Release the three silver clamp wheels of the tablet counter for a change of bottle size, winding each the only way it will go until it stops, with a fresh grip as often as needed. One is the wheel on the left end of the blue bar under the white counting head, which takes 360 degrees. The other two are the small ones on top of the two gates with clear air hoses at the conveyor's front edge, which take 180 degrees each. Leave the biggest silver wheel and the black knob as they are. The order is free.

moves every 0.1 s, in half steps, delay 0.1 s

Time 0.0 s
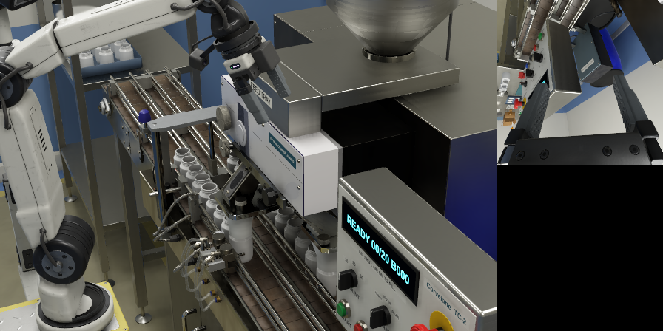C529 R504633532543590493544486589068

hold
R497510514510510503500
R491526533524526506500
R483542553535544511500
R477554568543560516500
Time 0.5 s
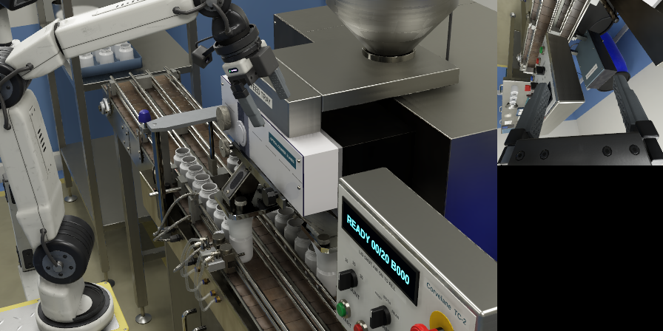C529 R502637537539592497556478580068

R477560576546568521500
R477560576544570522500
R475560576542570526500
R475558576540572528500
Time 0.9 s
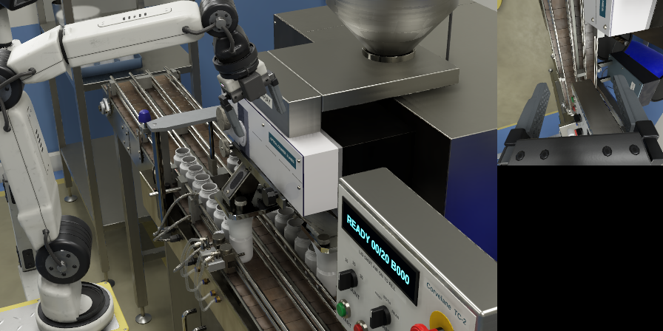C529 R497650553527596511589471535068

R477558576538574528500
R477556576535574530500
R475556574533576531500
R475554572533578531481
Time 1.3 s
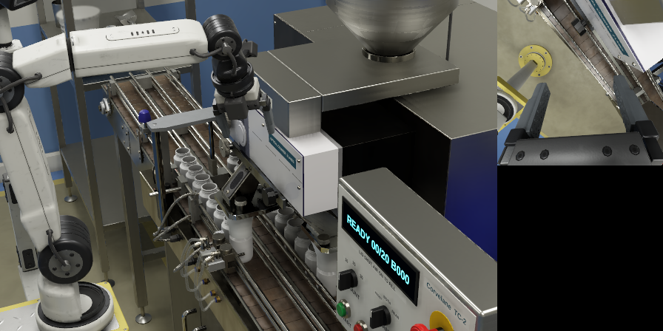C529 R492662569517595525597489477068

R477552572531580531500
R477552570531580533500
R475552570533582537500
R475550570533586537500
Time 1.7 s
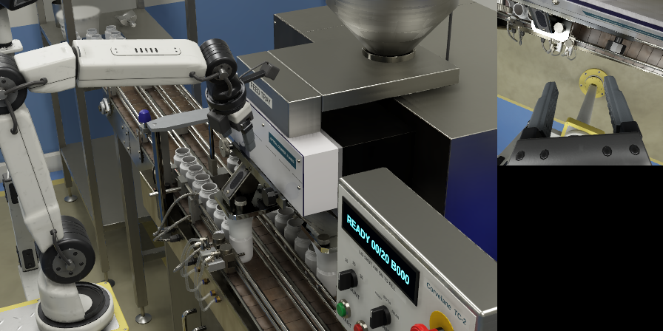C529 R487674584513591538567521429049

R477546568532586539500
R478544566534586539500
R478542562534586539500
R478540558536584540500
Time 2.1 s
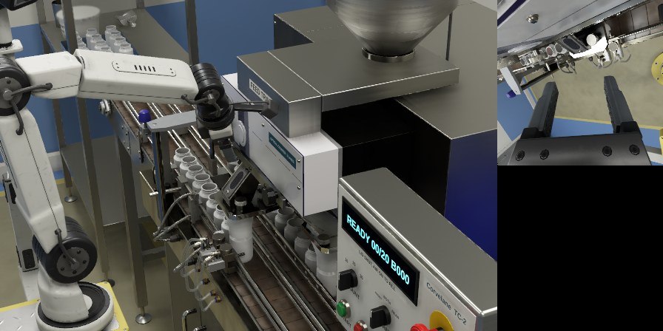C529 R482684599516584551504551414049

R481536554540584540500
R483532553543584536500
R483526549545582532500
R484520541549580529500
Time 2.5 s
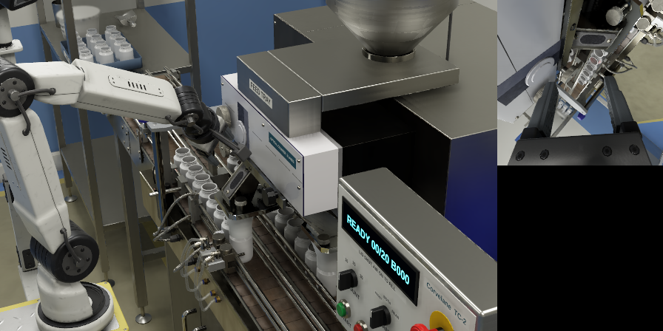C529 R478691611529574561443564449049

R489514533550574525500
R492508521538552518500
R495504512523530510500
R497502508516520506500
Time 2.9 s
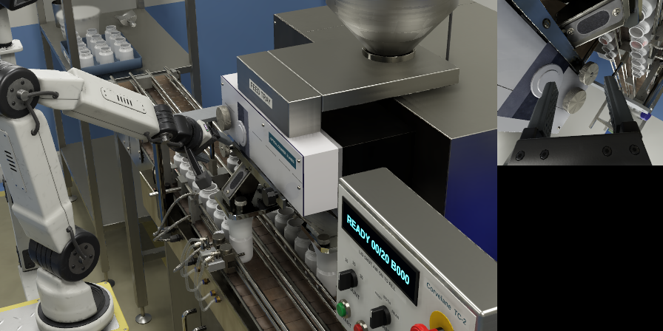C529 R475694617547561564421561501049

R497502508514518505500
R497502508516516506500
R499502508516516504500
R497504508514516503500
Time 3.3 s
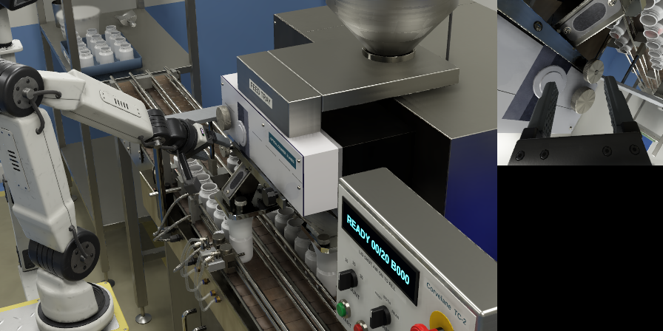C529 R475695618553556563420557518049

R497504506514518505500
R495504508517520508500
R495506514533534509500
R492508521547548511500
